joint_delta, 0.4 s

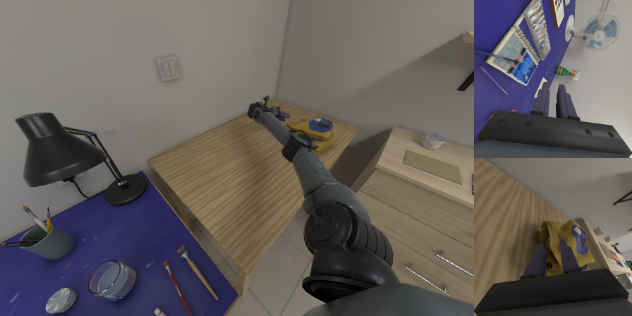R joints 33 76 -17 37 -7 -97 -135, 181 -970 116, -77 -55 -32, -55 33 77, 30. L joints 19 27 -10 136 25 -90 -84, 543 321 176, 89 20 -41, 40 9 91, 18. Torso joints 199. Base. Head -72 42. Camera 186 -79 559, 23 -71 -67, -95 -31 0

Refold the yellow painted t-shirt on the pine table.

R519499488499502492497546 E500500
